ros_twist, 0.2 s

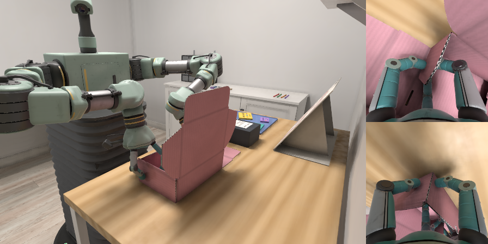R 442 -100 29, 24 -1 -97, -38 92 -10, 45, tips 0 -24 140, 21 14 139, -39 17 145. L 545 110 14, 62 2 -78, 67 -53 52, 0, tips 0 8 132, 11 -3 132, -5 0 133. Base. Camera 879 -479 396, -58 74 -33, 79 62 1

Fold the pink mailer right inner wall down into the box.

right_twist: {linear: {x: 0.001, y: 0.003, z: 0.001}, angular: {x: -0.01, y: 0.02, z: -0.02}}
right_gripper: {position: 0.030}
right_thumb: {thumb_x: 0.000, thumb_y: 0.000, thumb_z: 0.000}
right_index: {index_x: 0.000, index_y: 0.000, index_z: 0.000}
right_middle: {middle_x: 0.000, middle_y: 0.000, middle_z: 0.000}
left_twist: {linear: {x: 0.000, y: 0.000, z: 0.000}, angular: {x: 0.00, y: 0.00, z: 0.00}}
left_gripper: {position: 0.001}
left_thumb: {thumb_x: 0.000, thumb_y: 0.005, thumb_z: 0.000}
left_index: {index_x: 0.000, index_y: 0.000, index_z: 0.000}
left_middle: {middle_x: -0.003, middle_y: -0.005, middle_z: 0.000}
cmd_vel: {linear: {x: 0.000, y: 0.000}, angular: {z: 0.00}}
